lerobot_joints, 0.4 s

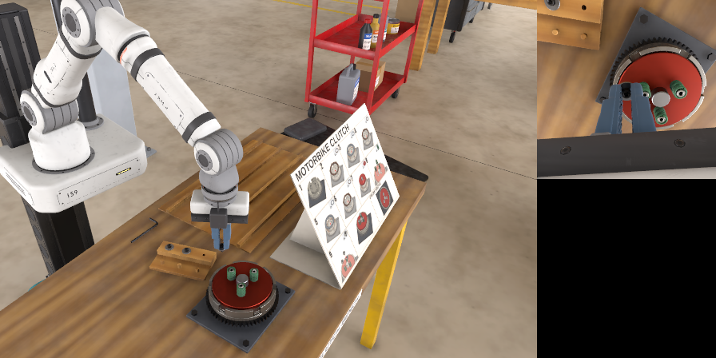R joints -5 40 84 0 57 -128, 668 58 145, -1 1 -100, 73 68 -1, 9. Torso joints 491. Base. Camera 1215 -395 803, -56 60 -57, 72 69 3
{"j1.pos": -5.3, "j2.pos": 39.9, "j3.pos": 84.1, "j4.pos": 0.5, "j5.pos": 56.8, "j6.pos": -127.8, "grip.pos": 8, "t1.pos": 491.4, "forward.pos": 0.0, "left.pos": 0.0, "turn_left.pos": 0.0}

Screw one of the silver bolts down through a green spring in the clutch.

{"j1.pos": -3.2, "j2.pos": 51.1, "j3.pos": 64.5, "j4.pos": 0.2, "j5.pos": 65.1, "j6.pos": -162.3, "grip.pos": 0, "t1.pos": 491.4, "forward.pos": -0.1, "left.pos": 0.0, "turn_left.pos": 0.0}
